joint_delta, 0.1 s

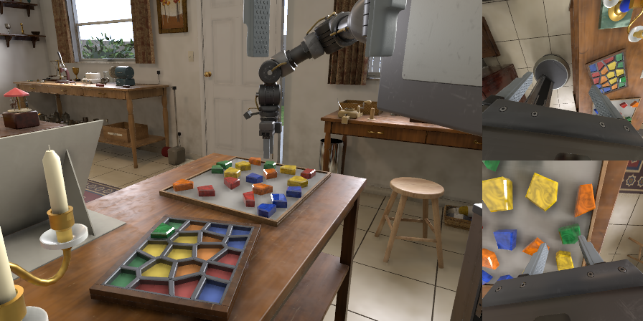R joints 88 103 -119 87 -60 2 -79, 194 -725 75, 0 0 -100, -45 -90 0, 59. L joints 147 19 -124 125 -49 37 -137, 401 148 418, 0 0 -100, 49 -87 0, 110. Torso joints 785. Base. Camera 506 419 406, -17 -94 -29, -98 18 0

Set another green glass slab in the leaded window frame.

R490507497475516514465500 B500500500
